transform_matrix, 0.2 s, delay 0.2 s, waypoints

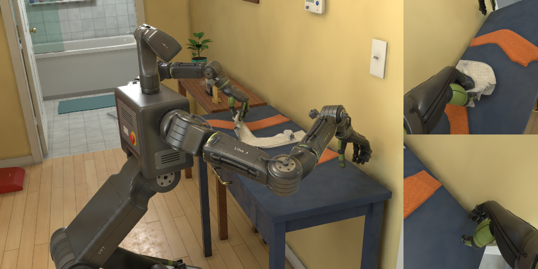R 575 -345 207, 2 0 -100, 99 10 2, 45, tips 15 17 124, 21 76 126, 4 77 125, -13 78 122, -28 80 109. L 446 159 239, 1 -3 -100, -74 68 -3, 0, tips 14 -36 125, 21 -51 126, 4 -51 126, -12 -47 122, -27 -49 109. Base. Camera -451 -1384 896, 39 84 -38, 89 -44 -5
right matrix: -0.103 0.994 0.020 0.575 0.995 0.103 0.004 -0.345 0.002 0.020 -1.000 0.207; gripper: 0.045; thumb: 0.015 0.017 0.124; index: 0.021 0.076 0.126; middle: 0.004 0.077 0.125; ring: -0.013 0.078 0.122; little: -0.028 0.080 0.109
left matrix: -0.677 -0.736 0.011 0.446 -0.736 0.677 -0.029 0.159 0.014 -0.027 -1.000 0.239; gripper: 0.000; thumb: 0.014 -0.036 0.125; index: 0.021 -0.051 0.126; middle: 0.004 -0.051 0.126; ring: -0.012 -0.047 0.122; little: -0.027 -0.049 0.109
base: 0.000 0.000 0.000

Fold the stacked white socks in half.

right matrix: -0.096 0.995 0.018 0.576 0.995 0.096 0.004 -0.345 0.002 0.018 -1.000 0.207; gripper: 0.044; thumb: 0.015 0.016 0.124; index: 0.021 0.077 0.126
left matrix: -0.590 -0.808 0.013 0.478 -0.808 0.589 -0.027 0.140 0.014 -0.026 -1.000 0.270; thumb: 0.022 -0.084 0.096; index: 0.018 -0.023 0.111; middle: 0.005 -0.036 0.118
